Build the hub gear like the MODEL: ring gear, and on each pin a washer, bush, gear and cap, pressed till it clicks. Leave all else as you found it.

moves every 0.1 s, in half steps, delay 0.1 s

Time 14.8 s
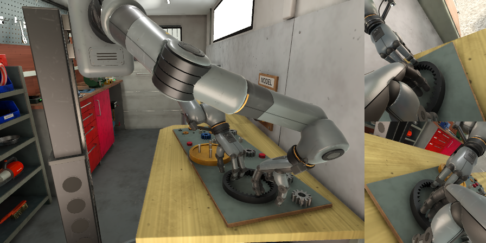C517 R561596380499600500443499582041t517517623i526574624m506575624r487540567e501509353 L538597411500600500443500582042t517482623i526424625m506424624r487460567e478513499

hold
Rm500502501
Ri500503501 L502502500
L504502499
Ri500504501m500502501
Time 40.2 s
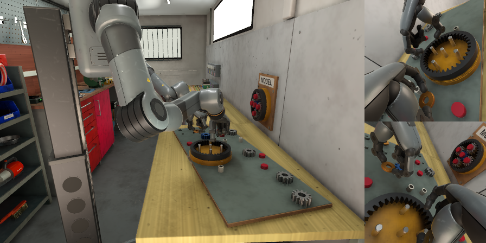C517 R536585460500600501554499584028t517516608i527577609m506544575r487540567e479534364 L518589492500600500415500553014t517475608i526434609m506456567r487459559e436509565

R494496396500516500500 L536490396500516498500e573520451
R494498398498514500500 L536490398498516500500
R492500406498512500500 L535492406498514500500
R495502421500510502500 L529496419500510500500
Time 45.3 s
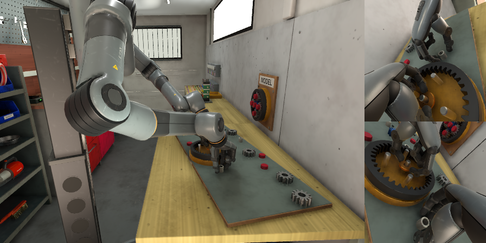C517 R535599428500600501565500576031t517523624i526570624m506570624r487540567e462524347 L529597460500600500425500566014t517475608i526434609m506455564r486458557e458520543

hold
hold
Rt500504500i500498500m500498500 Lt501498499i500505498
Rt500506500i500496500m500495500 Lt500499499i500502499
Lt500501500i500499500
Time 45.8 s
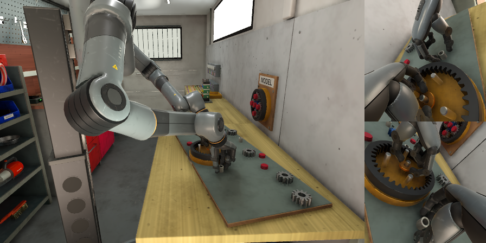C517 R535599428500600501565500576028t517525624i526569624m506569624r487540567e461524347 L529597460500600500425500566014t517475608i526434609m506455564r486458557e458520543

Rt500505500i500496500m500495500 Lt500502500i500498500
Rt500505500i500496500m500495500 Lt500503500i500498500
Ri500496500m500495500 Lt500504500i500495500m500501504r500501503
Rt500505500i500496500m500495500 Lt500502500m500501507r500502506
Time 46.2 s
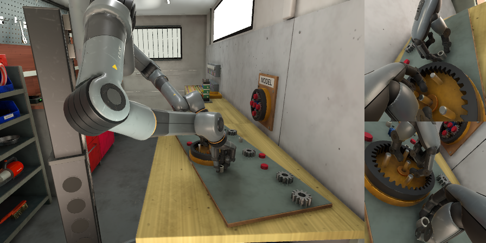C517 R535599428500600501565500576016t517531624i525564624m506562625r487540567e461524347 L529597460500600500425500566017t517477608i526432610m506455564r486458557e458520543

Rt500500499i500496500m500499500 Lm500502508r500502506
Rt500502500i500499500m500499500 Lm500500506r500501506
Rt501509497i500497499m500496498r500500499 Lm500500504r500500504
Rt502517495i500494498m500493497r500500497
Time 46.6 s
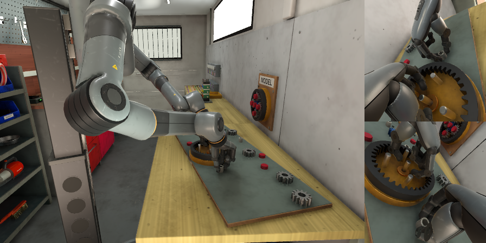C517 R535599428500600501565500576014t517531624i525562625m506561625r487540567e461524347 L529597460500600500425500566020t517479608i526429610m506456573r487460565e458520543

Rt501515495
Rt501513496i499493498r500500497 Lm500500501r500500501
Rr500500497
Rr500500497
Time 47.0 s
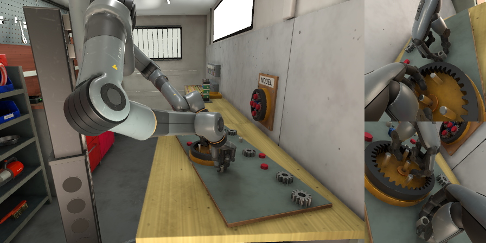C517 R535599428500600501565500576010t517534623i525562625m506560624r487540563e461524347 L529597460500600500425500566020t517479608i526429610m506456575r487460566e458520543

Rr500500497
hold
R500498500r500501497 L500498502t500503500i500498500
R500486500 L500484502t500506500i500495500
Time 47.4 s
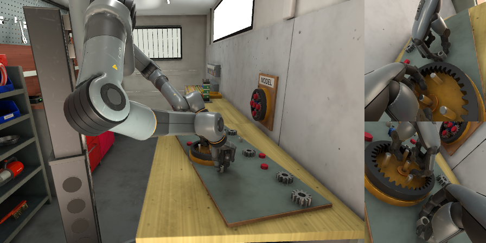C517 R535599428500600501565500576010t517534623i525562625m506560624r487540560e461523347 L529596460500600500425500566020t517479608i526429610m506456575r487460567e458520543

R499472504 L499470508
R496454516r500501498 L494466531500496500500
R494442531 L488470561500492500500e475472549
R488446559 L480484586500488500500
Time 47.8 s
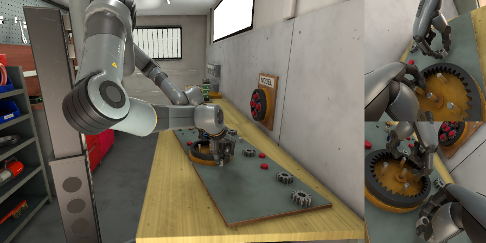C517 R535592430500600501566500576010t517534623i525562625m506560624r487542557e462522346 L528591465500600500423500564028t517484608i527424610m506456575r487460567e457517547

R483460584 L478498602500484500500
R479472596 L477506608500480500500
R479478596 L480506606500478500500
R482484586 L478506604500476502500
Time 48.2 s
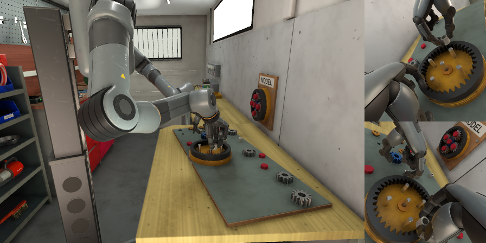C517 R531583448500600501566500575010t517534623i525562625m506560624r486542556e464529353 L524590487501600500416501554028t517484608i527424610m506456575r487460567e445513559

R484492571 L478504604500474500500e439476536
R490506543 L478506606500474500500e439476530
R495516520 L478506604500474500500
R497514506 L478506604502476500500
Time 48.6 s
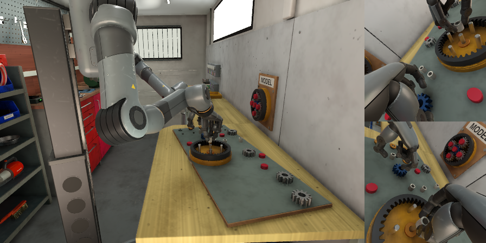C517 R528583461500600500566500575010t517534623i525562625m506560624r486542556e467537364 L519591510500600499407501537028t517484608i527424610m506456575r487460567e431508567

L478504604502476500500
L478504606500476500500
L478506604500478500500
L481508594500482500500
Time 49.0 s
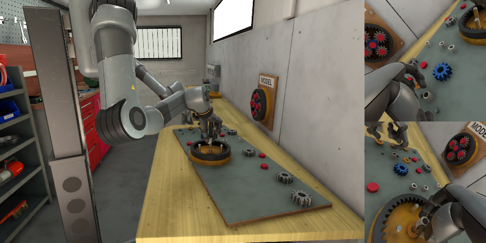C517 R528584461500600501566500575010t517534623i525562625m506560624r486542556e467537365 L514592532501600500402501519028t517484608i527424610m506456575r487460567e419504571

L485510581500486500500
L489516551502492500500
L495522524
L499516506
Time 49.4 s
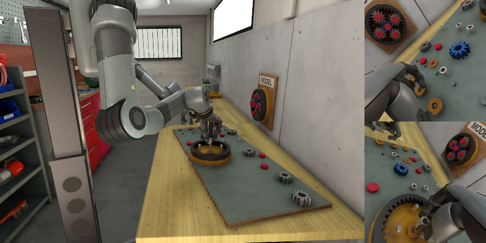C517 R528584461500600501566500576010t517534623i525562625m506560624r486542556e467537365 L511595547500600500401500511028t517484608i527424610m506456575r487460567e413501572

L500506500500500500500
hold
hold
R500500500 Lt500499500
R502504498 L500504500
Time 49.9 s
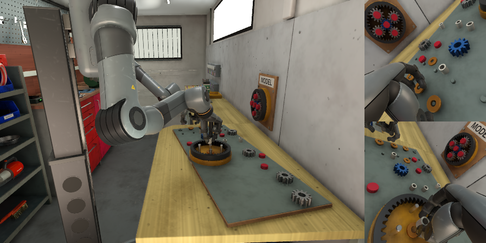C517 R528584461500600501566500576010t517534623i525562625m506560624r486542556e467537365 L511597547500600500401500511028t517484608i527424610m506456575r487460567e413502571

R504506497 L500508498
R504508497 L500510498
R502508498 L500510500
R500508500 L500510500
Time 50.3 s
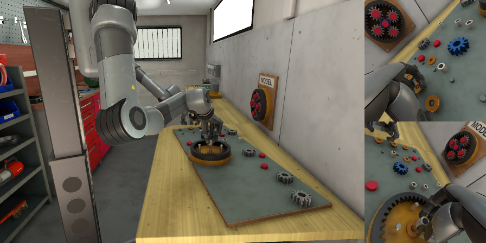C517 R529586460500600501566500576010t517534623i525562625m506560624r486542556e467537365 L511598547500600500401500511027t517483608i527424610m506456575r487460567e414503571

R498510500 L500510500
R498514500i499492497m500493497r500501500 L500512500
R500500500500500500500t502515495i499490497m500492497 L500500500
Rt502517495
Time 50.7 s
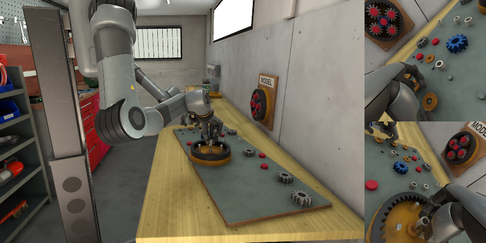C517 R529586461500600501566499576010t517534623i525561624m506559624r486543556e466537365 L511600547500600500401500511027t517483608i527424610m506456575r487460567e414505570

Ri499491497
hold
Rt502517494
hold
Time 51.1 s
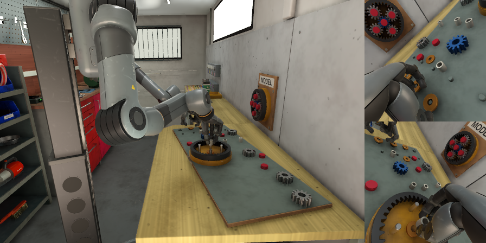C517 R529586461500600501566499576010t517534624i525561625m506559624r486543556e466537365 L511600547500600500401500511027t517483608i527424610m506456575r487460567e414504570

hold
R498504498
R498508498t502517494i499489496m500492496
R498510498
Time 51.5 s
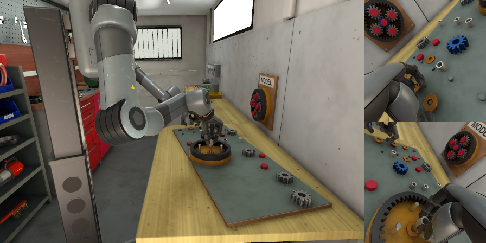C517 R529586461500600501566499576010t517535623i525562625m506560624r486543556e466537365 L511600547500600500401500511027t517483608i527424610m506456575r487460567e414504570

R498512500
R498510500
R496510499
R496510499
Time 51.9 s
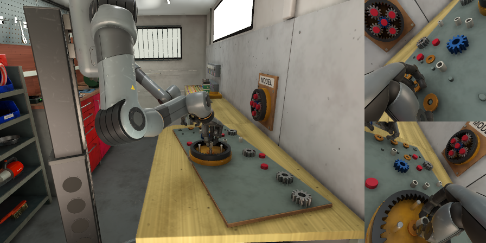C517 R529589461500600501566499576010t517534623i525562624m506560624r486543556e466537365 L511600547500600500401500511027t517483608i527424610m506456575r487460567e414504570

R498510500
R498510500
R498510500
R496510497
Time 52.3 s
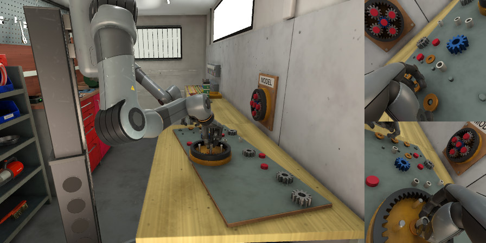C517 R529591461500600501566499576010t517535623i525562624m506560624r486543556e466537366 L511600547500600500401500511027t517483608i527424610m506456575r487460567e414504570

R496510497
hold
hold
hold
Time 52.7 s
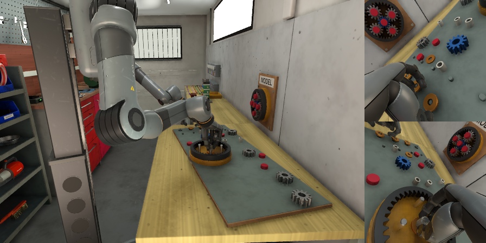C517 R529592461500600501566499576010t517535623i525562624m506560624r486543556e465538366 L511600547500600500401500511027t517483608i527424610m506456575r487460567e414504570

hold
L498504500
L498506500
L498508500
L500508500
L500508498
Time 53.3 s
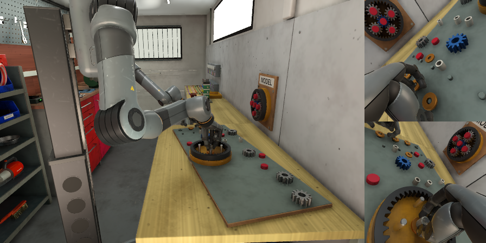C517 R529592461500600501566499576010t517535623i525562624m506560624r486543556e465538366 L511601547500600500401500511027t517483608i527424610m506456575r487460567e414505570

L498508498
L498508500
L498506500
hold
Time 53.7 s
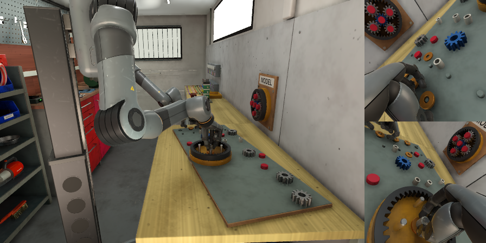C517 R529592461500600501566499576010t517535623i525562624m506560624r486543556e465538366 L511603547500600500401500511027t517483608i527424610m506456575r487460567e414507569

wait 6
R498500500
hold
hold
hold
Rt502512496i499491497m500493497 Lt501497500i500503500
Rt501504499i500497499m500498499 Lt500495500i499506500
Rt500499500i500501500m500501500
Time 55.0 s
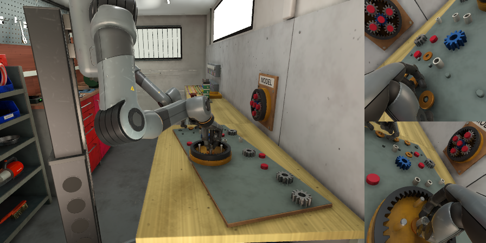C517 R529592461500600501566499576010t517534623i525562624m506560624r486543556e465538366 L511603547500600500401500511026t517483608i527424610m506456575r487460567e414507569

Rt500499500i500501500m500501500 Li500506499
Rt500498500i500502500m500502500 Lt500498499i499506499
Rt500498500i500502500m500502500 Lt500498500i499506500
R500498500t500497500i500503500m500503500 Lt500498500i499505500
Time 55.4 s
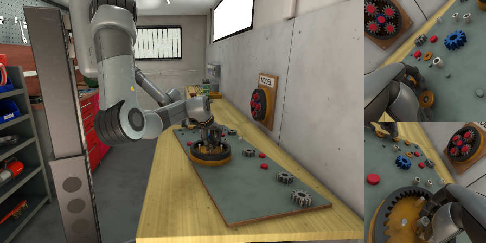C517 R529592460500600501566499576014t517532623i525564625m506562625r486543556e465538366 L511603547500600500401500511018t517478608i526432609m506456575r487460567e414507569

Ri500503500 Lt500497500i499505500
Ri500502500m500502500 Lt500501499i500501499
Rt500498500i500499500r500499503 Lt501498499i500503498m500500499r500500499
Rr500498506 L498500500t501497499i500504498m500500497r500500497
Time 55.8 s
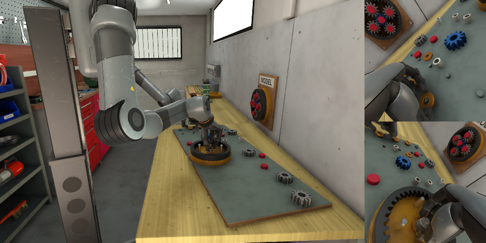C517 R529592460500600501566499576020t516530624i525567625m506565625r486543556e465538366 L511603547500600500401500511015t517477608i526436610m506456575r487460567e414507569

Rr500497507
Rr500498506 L498498500t500496499i499506498m500500497r500500497
Rr500499504 L500494500m500500497r500500497
Rr500500503 L500492500m500500497r500500497
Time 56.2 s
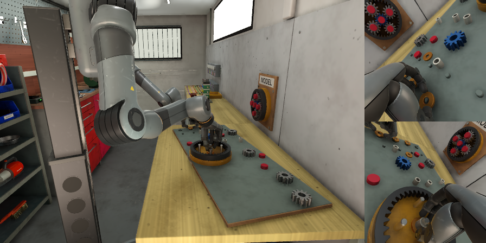C517 R529592461500600501566499576021t516528623i525566625m506566625r487540564e466538366 L511603547500600500401500511014t518476608i526435610m506456572r487460564e414507569

hold
Lm500500497r500500497
hold
hold
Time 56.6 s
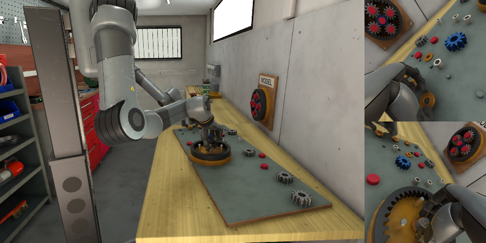C517 R529592461500600501566499576021t516528623i525566625m506566625r487540566e466538366 L511602547500600500401500511013t517475608i526435610m506456569r487460560e414506570

R500488500t500494500i501505500m500505500 L500492500m500500497r500499498
R504474503t500488500i501511500m500511500 L500482500
R518468517t500485500i501515500m500515500 L500472498
R536468535498498500500 L501464494m500499498r500499499
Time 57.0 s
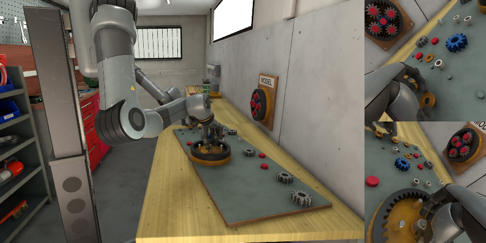C517 R529590461500600501566499576031t516523624i526570625m506571625r487540566e466537366 L511600547500600500401500511013t517475608i526435610m506456565r487459558e413505570

R556482552498494500500 L503454478500498500500
R570498562500492500500 L504450454500496500500
R576506567500492500500 L506464424500492500500
R574506566502490500500 L507484402500486502500
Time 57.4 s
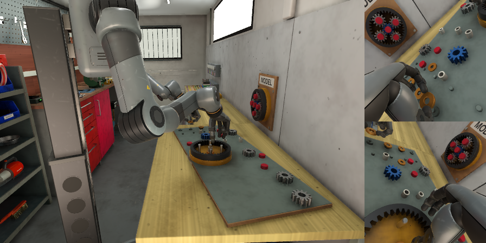C517 R540586471500600500563500578052t516513624i527581625m506582625r487540566e479539375 L511591542501600500400501509014t517475608i526435610m506455563r487458557e412501572

R572506566502490500500 L508494394500482500500e518560470
R572506564500490498500 L507496392500480500500
R572506566500490498500 L506496394500480500500
R572508566502490500500 L506496394500478500500
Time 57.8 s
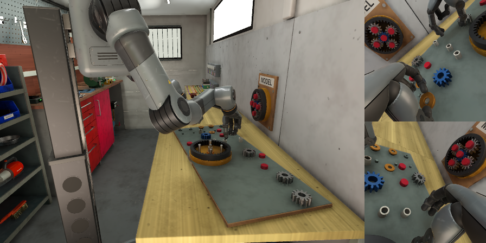C517 R556587485500600500557500582053t516512624i527581625m506582625r487540566e494537390 L513588520500600500400500497014t517475608i526435610m506455563r487458557e415513566

R563514557502492500500 L508496394500478500500
R549520543500496498500 L508496394500478500500e543564433
R527524524500498498500 L507496392500478500500e548556428
R509524507 L507494392500478500500e547552420
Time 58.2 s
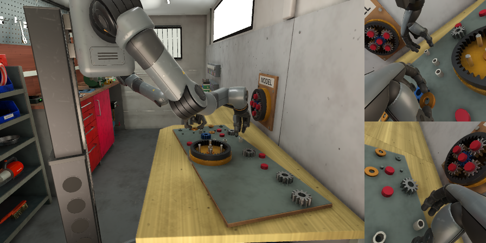C517 R569590498499600500552500585053t516512624i527581625m506582625r487540566e505532405 L515588497500600500402500480014t517475608i526435610m506455563r487458557e422528552

R500516498 L507496392500480500500e546546413
L506496394500482500500e544538411
L507496404500484500500e540528417
L505500420500488500500
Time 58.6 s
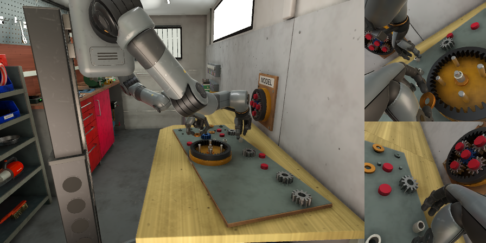C517 R571593499500600500552500586053t516512624i527581625m506582625r487540566e505532407 L516587474500600500406500465014t517475608i526435610m506455563r487458557e432538534

L503512450500494500500
R500500502 L501522478
L501516494
hold
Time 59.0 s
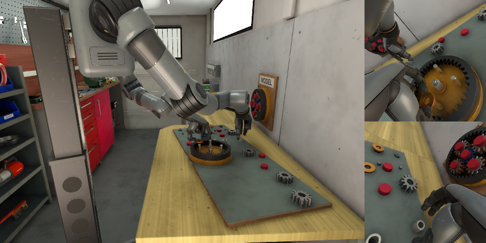C517 R571594498500600500552500586053t516512624i527581625m506582625r487540566e505532407 L517589462500600500409500460014t517475608i526435610m506455563r487458557e437541523

hold
hold
hold
hold
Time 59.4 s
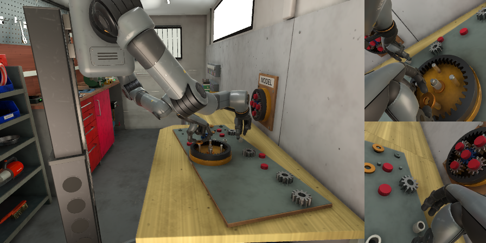C517 R571594499500600500552500586053t516512624i527581625m506582625r487540566e505532408 L517589462500600500408500460014t517475608i526435610m506455563r487458557e437541523

hold
L500502502
hold
L500500500
hold
